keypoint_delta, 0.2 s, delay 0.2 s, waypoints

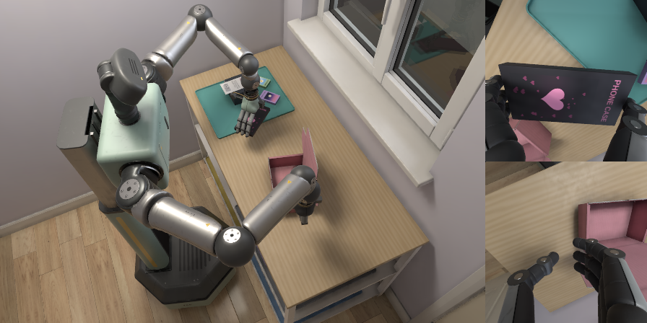R 115 1254 618, -2 98 20, -9 -20 98, 22, tips 0 -21 145, 23 19 146, 0 19 146, -23 19 147. L -51 1326 1107, -1 100 -1, 49 1 87, 126, tips 0 93 133, 23 -93 134, 0 -92 135, -23 -92 135. Base. Camera 2202, -6 83 55, 100 7 0

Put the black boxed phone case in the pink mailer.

R500500500500500498499497506t500501500i500500500m500501501r500500500 L579500420455500517549500483t500493504i500502501m500504502r500506503 B500499500
